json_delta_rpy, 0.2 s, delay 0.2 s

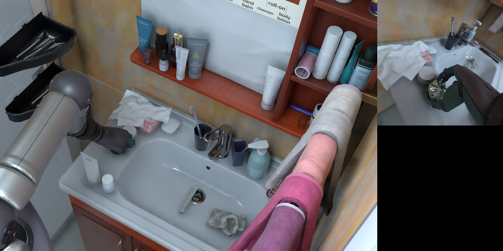R 512 347 148, 14 21 -97, 83 -56 0, 47, tips 15 13 125, 24 75 125, 6 75 125, -9 40 64, -21 39 57. Camera 113 -543 1542, 37 47 -80, 82 -57 4

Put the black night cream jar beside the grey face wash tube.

{"arm": {"position": {"x": 4.5, "y": -6.1, "z": 14.8}, "rotation": {"roll": -0.7, "pitch": -0.3, "yaw": 0.8}, "grip": 0.33, "ring": {"ring_x": 0.1, "ring_y": -0.1, "ring_z": -1.5}, "little": {"little_x": -0.1, "little_y": 0.0, "little_z": -0.9}}}
